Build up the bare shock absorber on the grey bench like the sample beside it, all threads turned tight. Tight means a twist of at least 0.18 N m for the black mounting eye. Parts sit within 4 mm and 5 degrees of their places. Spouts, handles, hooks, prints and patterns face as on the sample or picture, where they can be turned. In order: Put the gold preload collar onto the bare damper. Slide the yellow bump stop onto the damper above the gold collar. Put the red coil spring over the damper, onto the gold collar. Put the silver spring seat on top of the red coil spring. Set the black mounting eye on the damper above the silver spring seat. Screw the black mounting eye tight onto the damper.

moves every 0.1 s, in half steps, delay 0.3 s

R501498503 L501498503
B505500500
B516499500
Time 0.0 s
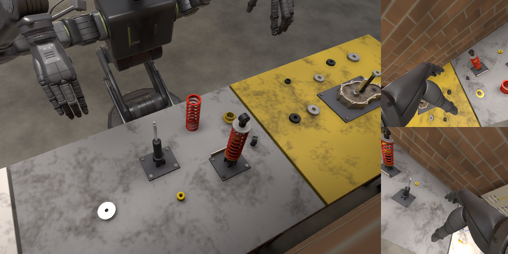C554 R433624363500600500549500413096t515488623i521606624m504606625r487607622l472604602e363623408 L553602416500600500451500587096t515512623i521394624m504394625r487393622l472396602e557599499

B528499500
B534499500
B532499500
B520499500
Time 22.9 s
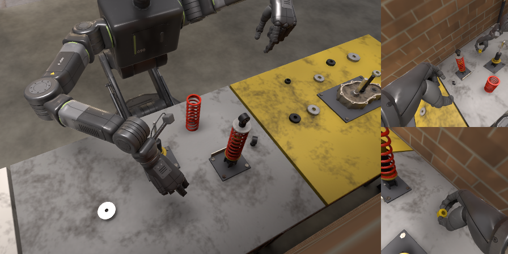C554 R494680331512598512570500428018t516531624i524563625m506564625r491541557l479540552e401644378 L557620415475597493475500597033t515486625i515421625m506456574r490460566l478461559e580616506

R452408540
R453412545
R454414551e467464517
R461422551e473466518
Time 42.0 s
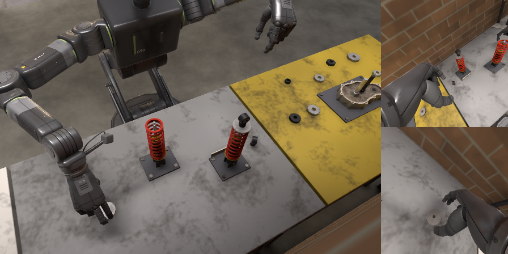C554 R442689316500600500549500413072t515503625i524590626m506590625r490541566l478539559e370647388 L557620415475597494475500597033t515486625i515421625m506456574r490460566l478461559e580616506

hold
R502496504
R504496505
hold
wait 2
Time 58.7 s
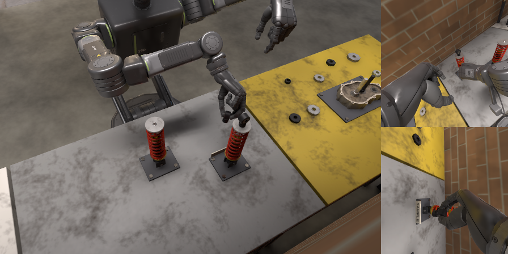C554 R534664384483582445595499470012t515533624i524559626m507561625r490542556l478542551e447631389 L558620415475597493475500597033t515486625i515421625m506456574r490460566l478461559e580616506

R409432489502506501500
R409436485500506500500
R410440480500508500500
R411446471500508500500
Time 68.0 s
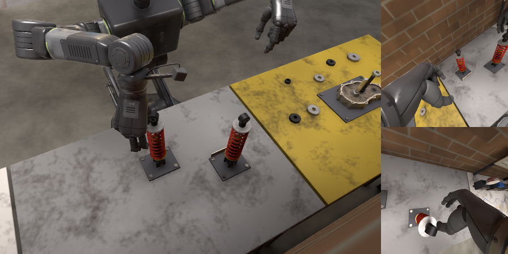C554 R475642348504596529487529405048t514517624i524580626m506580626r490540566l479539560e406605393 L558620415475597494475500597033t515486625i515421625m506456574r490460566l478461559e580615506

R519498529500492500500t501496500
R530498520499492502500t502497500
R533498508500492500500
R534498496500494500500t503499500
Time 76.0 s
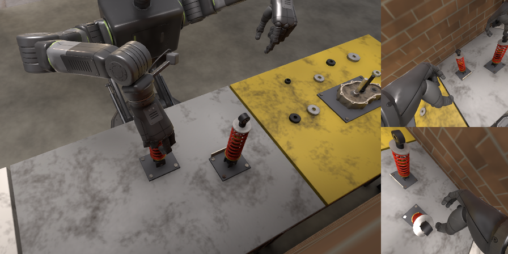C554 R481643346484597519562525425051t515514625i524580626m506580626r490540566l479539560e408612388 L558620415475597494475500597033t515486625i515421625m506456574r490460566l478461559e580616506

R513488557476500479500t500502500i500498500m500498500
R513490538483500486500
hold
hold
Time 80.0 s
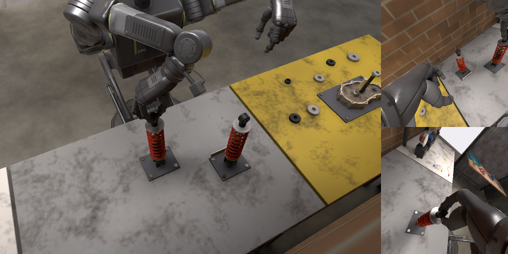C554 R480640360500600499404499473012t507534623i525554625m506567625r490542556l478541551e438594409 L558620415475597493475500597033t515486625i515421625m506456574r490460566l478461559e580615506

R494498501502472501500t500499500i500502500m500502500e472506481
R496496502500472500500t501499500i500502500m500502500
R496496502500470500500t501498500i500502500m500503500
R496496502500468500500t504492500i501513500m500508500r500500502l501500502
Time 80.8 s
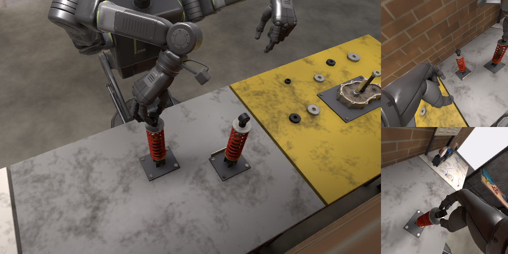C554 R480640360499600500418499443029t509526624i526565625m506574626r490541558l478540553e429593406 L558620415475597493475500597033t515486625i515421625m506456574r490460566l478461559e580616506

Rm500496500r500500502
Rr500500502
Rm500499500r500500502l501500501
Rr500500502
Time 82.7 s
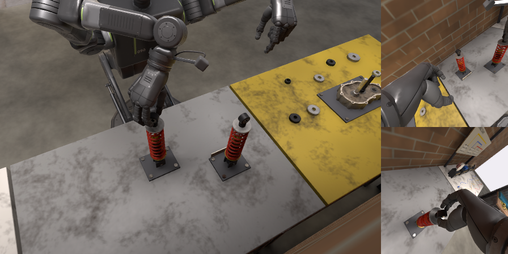C554 R480640359500600500442500419026t515526625i523567625m506567625r490540566l479539560e419592405 L558620415475597493475500597033t515486625i515421625m506456574r490460566l478461559e580616506

R499498502500508500500i500495500
R497500501500520500500i500495500
R497498501500546500500i500494500
R497498501500570500500t501506499i500498499m500498499
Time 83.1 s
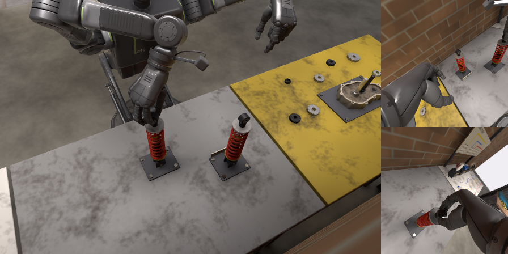C554 R480640360500600500441500419021t515528625i523560626m507568625r490540566l479539560e419592405 L558620415475597493475500597033t515486625i515421625m506456574r490460566l478461559e580616506

R499500502500582500500t502516496i499496497m499494498r500500497l500500498e577522501
R497500501500580500500t503517495i499496497e583512520
R494498501500556500500t507515496i498494498m500494498r500500497l501500497e565504522
R493496503500524500500t511516496i498494498m500493498r500500497
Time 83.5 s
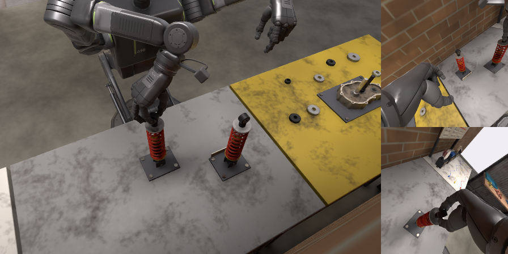C554 R480640360500600500416500445020t512528624i524557626m507567625r490540566l479539559e427593405 L558620415475597493475500597033t515486625i515421625m506456574r490460566l478461559e580616506

R492496502500506500500t510517495i498492497m500491497r500500497l501501497
Rt510519495i498492497m499490497r500500497
Rt511520494i497492497r500500497l500500498
R493496503500496500500t507512497i498496498m500494498r500500499l500500499
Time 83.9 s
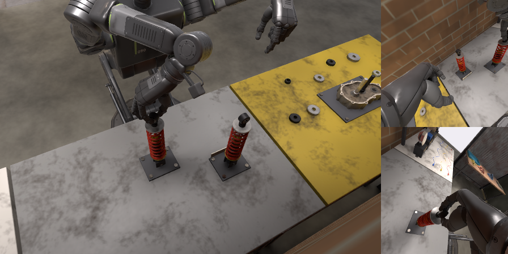C554 R480640359500600500403500475016t506531623i524556625m506567625r490540562l479539556e438595409 L558620415475597494475500597033t515486625i515421625m506456574r490460566l478461559e580616506

R493496503500486500500t501501500i500501500m500499500r500500501l500500501
R493496503500476500500t501499500i501502500m500501500e476500489
R493496503500470500500t501498500i500503501m500502500e469504482
R493496503500470500500t500498500i500502500m500502500
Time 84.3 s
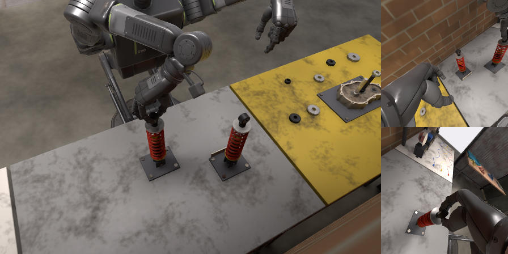C554 R480640359500600500404500473014t505531623i524555624m506567625r490540559l479540554e438594409 L558620415475597493475500597033t515486625i515421625m506456574r490460566l478461559e580616506

R496496502500470500500t500498500i500503500m500503500
R498494503500468500500t503492501i501513501m500507500r500500502l500500501
R496496502500468500500t506488501i500522500m500511500r500500503l500500502
R497496501501474498500t507491501i499518500m500508500r500501503l500500503
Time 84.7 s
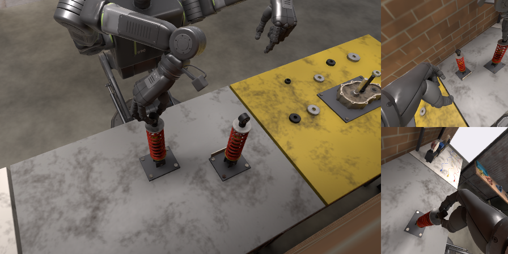C554 R480640359500600500411499455020t506528623i525558624m506569625r490540560l479540555e433594407 L558620415475597494475500597033t515486625i515421625m506456574r490460566l478461559e580616506

R497498501501486498500i499508500m500503500r500500502l500500502
R497498501500494500500t503498500m500499500r500500502l500500502
Ri500499500
Rr500500502
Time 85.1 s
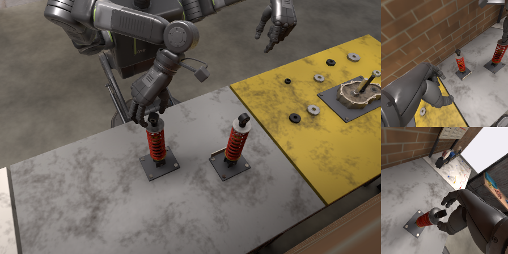C554 R480640360500600500421500439046t512518624i524578625m506579625r490541564l479540558e427592407 L558620415475597493475500597033t515486625i515421625m506456574r490460566l478461559e580616506

R497498501500498500500t501502500i500499500m500499500l500499501
R497500501500468500500t501505500i500496500m500495500
R500502500500432500500
R497500501501436498500t500504500i500496500m500495500
Rt500503500i500496500m500495500
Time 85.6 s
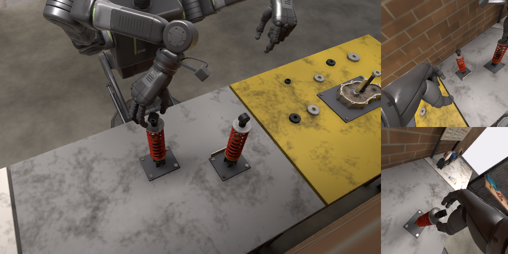C554 R480640360500600500422500437046t514517624i524578625m506578625r491540566l478539559e427592407 L558620415475597493475500597033t515486625i515421625m506456574r490460566l478461559e580616506

R499498502500494500500t500503500i500496500m500495500
Rt500503500i500496500m500495500
R499498502t500503500i500496500m500495500
Rt500503500i500496500m500495500
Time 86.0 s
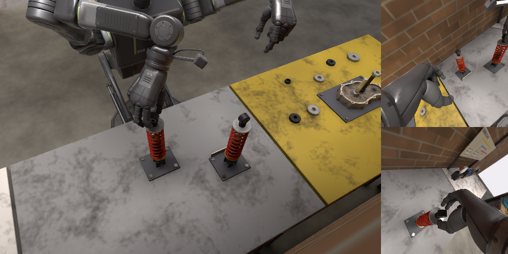C554 R480640359500600500449500414035t515522624i524572625m506571625r491540566l478539560e417591405 L557619415475597493475500597033t515486625i515421625m506456574r490460566l478461559e580616506

Rt500503500i500496500m501500500
Rt500504500i500496500
R499498502500506500500t500504500i500496500
R499498502500514500500t500504500i500496500m499500500
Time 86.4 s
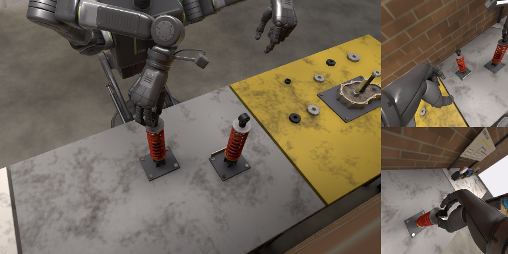C554 R480640359500600500449500414026t515525624i524567625m506566626r491540566l478539560e417591406 L558620415475597494475500597033t515486625i515421625m506456574r490460566l478461559e580616506

R497498501500534500500t500499500i500496500
R497500501500554500500i499496500
R497500501500564500500i499496500
R499498502500566500500i500496500
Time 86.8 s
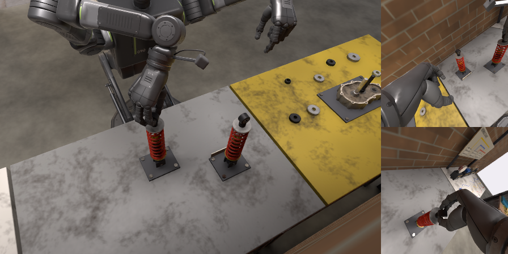C554 R480640360500600500445500416021t515529624i524562625m507567626r491540566l478539560e418591406 L558620415475597493475500597033t515486625i515421625m506456574r490460566l478461559e580616506

R497498501500566500500i500496500e562518501
R497500501500564500500i500495500e568510517
R496498502500544500500i499494500e552502523
R496498502500520500500t504504500i499497499m500498499
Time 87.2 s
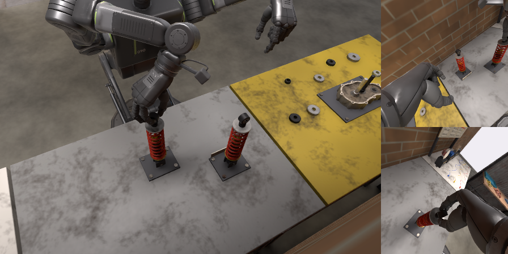C554 R480640359500600500416500446022t513526624i524558625m506568626r491540566l478539560e429594406 L558620415475597493475500597033t515486625i515421625m506456574r490460566l478461559e580616506

R495498504500504500500t502513497i498495497m500494498r499500498l501500498
Rt501521494i497491496m500489496r500500497
Rt501524492i497490495m500488495r500500497l501501497
R495498504500494500500t500514497i499494498m500493498r500500499l500500499
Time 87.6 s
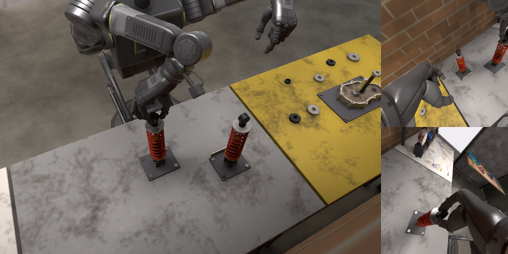C554 R480640359500600500403500475021t514526625i525555626m506568626r491540566l478539560e439595409 L558620415475597494475500597033t515486625i515421625m506456574r490460566l478461559e580616506

R495498504500484500500t500501500i500501500m500499500r500500501l500500501e486500493
R495496504500474500500t500498500i501503501m500501500r500500502e475500488
R495496504502470501500t499497500i500503501m500502500e469504482
R495496504500468500500t499497500i500503500m500502500l500500501
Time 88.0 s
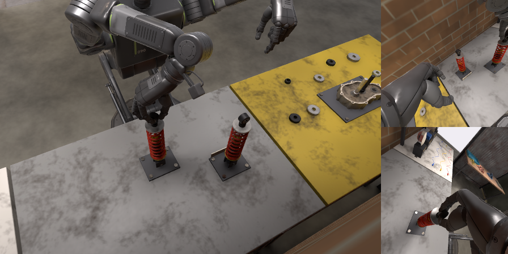C554 R480640359500600500403500475017t514528624i524553625m506567625r490540563l479539557e439594409 L558620415475597494475500597033t515486625i515421625m506456574r490460566l478461559e580616506

R496496502500468500500t499497500i500503500m500503500
R496496502500468500500t499493500i501512500m500507500
R496496502500468500500t500490500i500523499m500511500r500500501
R496496502501472498500t500493500i499520499m500507500e473502487
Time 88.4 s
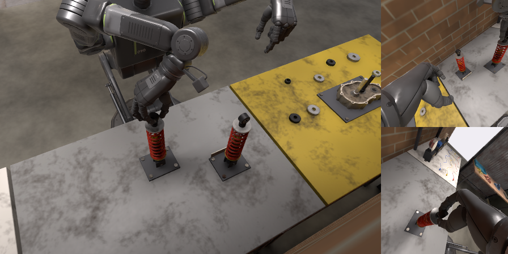C554 R480640359500600500409500457023t515524624i524556625m506569626r490540565l479539559e433594407 L558620415475597493475500597033t515486625i515421625m506456574r490460566l478461559e580616506

Rt500498500i499510500m500502500
Rt500501500i499501501
hold
Ri500498500
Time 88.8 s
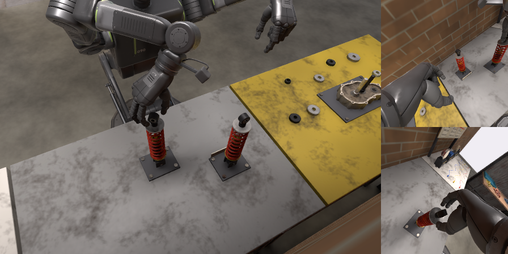C554 R480640360500600500420500440047t515515625i524577625m506579626r490540566l479539559e427593406 L558620415475597493475500597033t515486625i515421625m506456574r490460566l478461559e580616506

R497498501500498500500t500502500i500498500m500497500
R497500501500474500500t500505500i500495500m500494500
R496502499500446500500t500505500i500495500m500494500
R494500501500452500500t500505500i500495500m500494500
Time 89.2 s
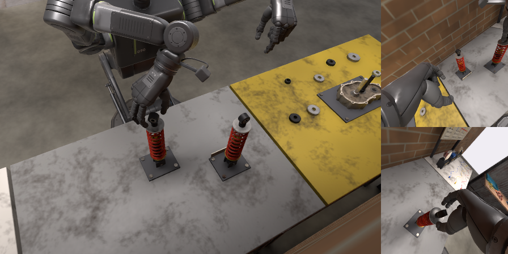C554 R480640360500600500422500438047t515516625i524578626m506578626r490540566l479539559e427593405 L558620415475597494475500597033t515486625i515421625m506456574r490460566l478461559e580616506

R496498502498476499500t500504500i500494500m500494500
Rt500504500i500495500m500494500
R500498500t500505500i500494500m500494500
Rt500505500i500494500m500499499
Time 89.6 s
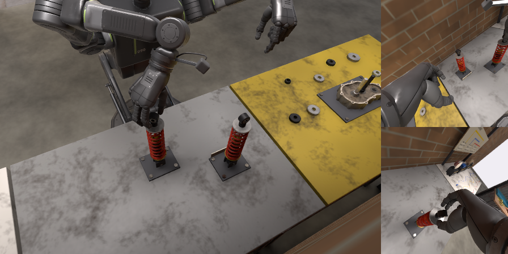C554 R480640359500600500440500420035t515521625i524572626m506571626r490540566l479539559e419592404 L558620415475597493475500597033t515486625i515421625m506456574r490460566l478461559e580616506

Rt500505500i500494500m500499499
Rt500502500i500494500
Rt500500499i500494500
R497498501500508500500i500494500
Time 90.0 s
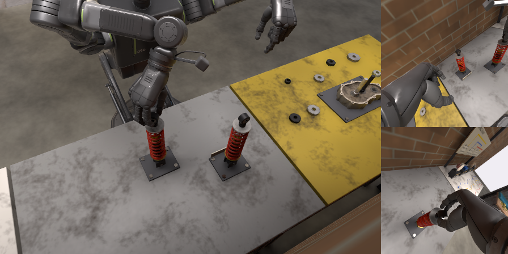C554 R480640359500600500442500418024t515527625i524565626m506566626r490540566l479539559e419592404 L558620415475597494475500597033t515486625i515421625m506456574r490460566l478461559e580616506

R497498501500516500500t500501500i500497500
R497498501500540500500t501510498i499497498m500495498r500500499
R499498502500568500500t502519495i498493497m500491497r500500497l500500498
R499498502500582500500t503523493i498492496m500489496l501500497e579518505
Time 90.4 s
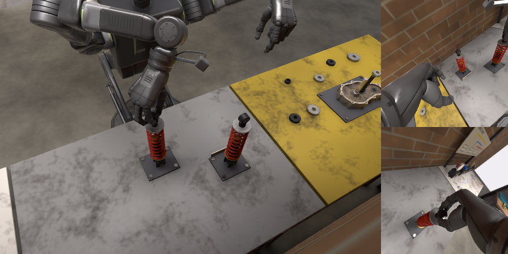C554 R480640359500600500441500419021t515527624i524558626m506567626r490540566l479539559e419592404 L558620415475597493475500597033t515486625i515421625m506456574r490460566l478461559e580616506

R497500501500582500500t505518495i499494498m500490497r500500497e586510522
R497498501500560500500t509519495i499493498m499489496r500500497l501501497e569502530
R496496502500530500500t513521493i498493497m499488495r500500497
Rt516521493i498493497m499486494r500500497l500500498
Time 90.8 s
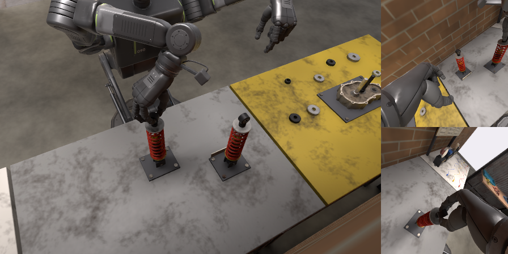C554 R480640359500600500414500450017t510530624i523556625m506567626r490540564l479539557e430595405 L558620415475597493475500597033t515486625i515421625m506456574r490460566l478461559e580616506

Rt511521493i497491496m499486495r500500497l500500498
Rl500500498
R494498501500498500500t508515496i498494498m500491497
R495496504500488500500t503504499i500498499m500497499r500500501l500500501
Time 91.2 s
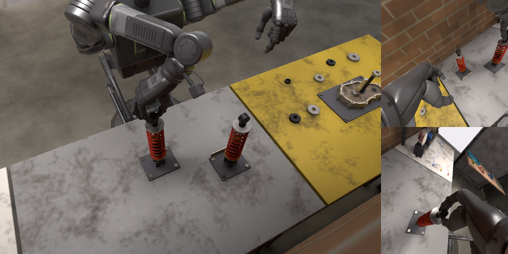C554 R480640359500600500403500474013t506532623i524554624m506567626r491540560l479540554e439595409 L558620415475597494475500597033t515486625i515421625m506456574r490460566l478461559e580615506

R495496504500478500500t501499500i501501500m500501500e478500490
R496496502501474498500t501499500i500502500m500501500e471504483
R494496501501472498500t500498500i500502500m500502500e469504482
R496496502500470500500t500498500i500502500m500503500
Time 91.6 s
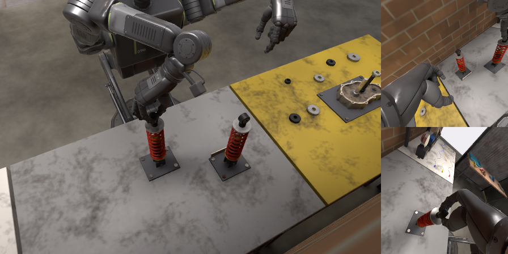C554 R480640359500600500405500469014t505532623i524555624m506567626r491540559l479540553e438594409 L558620415475597493475500597033t515486625i515421625m506456574r490460566l478461559e580615506

R496496502500470500500t502494500i501509500m500506499r500500502l500500501
R497496501500470500500t506489501i501520500m500510499l500500502
R497496501500472500500t507489501i499522500m500509500r500500502e475502490
Rt506493501i498512500m500504500r500500502l500500502
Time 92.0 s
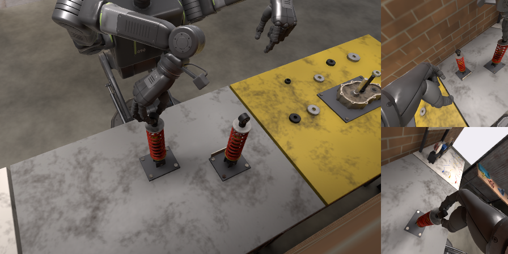C554 R480640359500600500413500451020t505529623i525558625m506570626r491540560l479540554e432594406 L558619415475597493475500597033t515486625i515421625m506456574r490460566l478461559e580615506

R497498501500494500500i499503501m500499500
Rt502499501r499500502l500500502
Ri500499500r499500502
Rr500500502l500500502
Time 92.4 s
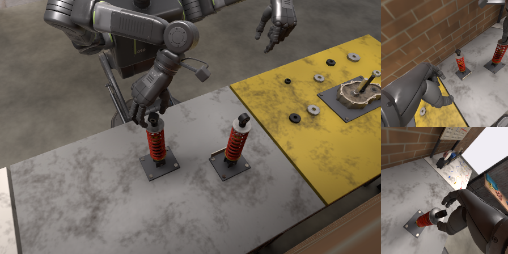C554 R480640359500600500421500438047t513517624i524579625m506579625r491540562l478540556e427593405 L558620415475597494475500597033t515486625i515421625m506456574r490460566l478461559e580616506

R497500501501476498500t501500500r500500502
R497502501501440498500
R495502504500416500500
R495500504500408500500l501499501e408518472
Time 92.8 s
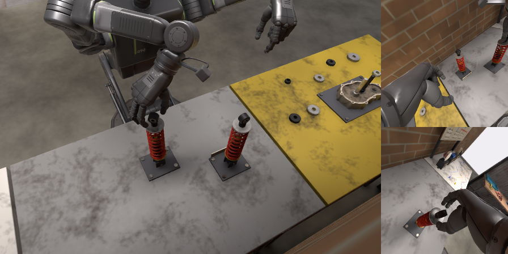C554 R480640359499600500423500437046t514517625i524578625m506578625r490540565l478540558e427593405 L558620415475597493475500597033t515486625i515421625m506456574r490460566l478461559e580616506

R496498502500406500500
R498500499501404498500e409550460
R497500501501404498500e417562459
R497500501501406498500
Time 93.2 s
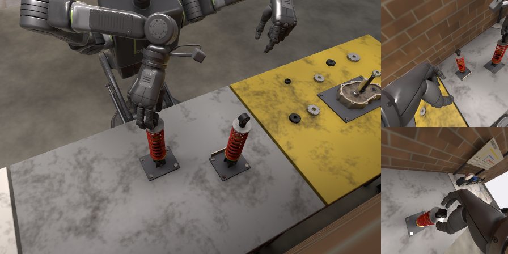C554 R480640360499600500471500404046t515517625i524578625m506578625r490540566l479539559e412594402 L558619415475597493475500597033t515486625i515421625m506456574r490460566l478461559e580615506

R497496501498408499500
R498498503500406500500t500501500
R498498503500404500500t500505500i500496501m500495500
R497500501500404500500e478550478
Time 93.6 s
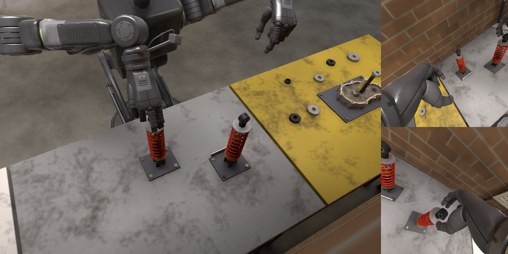C554 R480640359500600500537501407046t515517625i524578625m506578625r490540566l479539560e395605395 L558620415475597494475500597033t515486625i515421625m506456574r490460566l478461559e581616506

R498498499500428500500t500505500i500495500m500495500
R499498502500464500500t500505500i500493500m500495500
Rt500505500i500493500m500495500
R498498503t500505500i500494500m500495500
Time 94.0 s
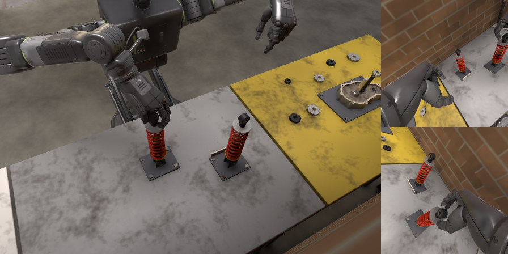C554 R480640359500600500586500449038t515521625i524574626m506573625r490540566l479539560e387616390 L557620415475597493475500597033t515486625i515421625m506456574r490460566l478461559e581616506

Rt500505500i500493500m500495500
Rt500500499i500493500m500499500
R499498502500506500500t501507498i499496499m500497499
R499498502500512500500t501516495i498493497m500494497r500501498l500500498
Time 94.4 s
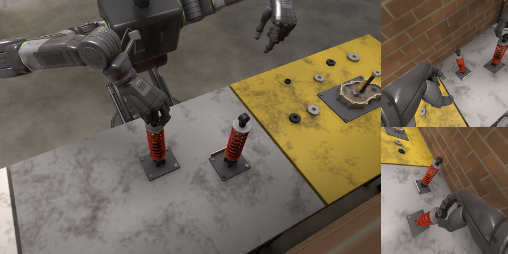C554 R480640360500600500590500457027t515525625i524566626m506568626r490540566l479539560e387617389 L557619415475597493475500597033t515486625i515421625m506456574r490460566l478461559e580616506

R498498503500536500500t502519495i498493497m500493497r500500497l501500497
R499498502500566500500t502515497m500496499r500500497
R500496500498586499500t504516496i499492497m500497499r500500497l501501497e522450522
R500496500498592499500t507518495i498490497m500496498r500500497
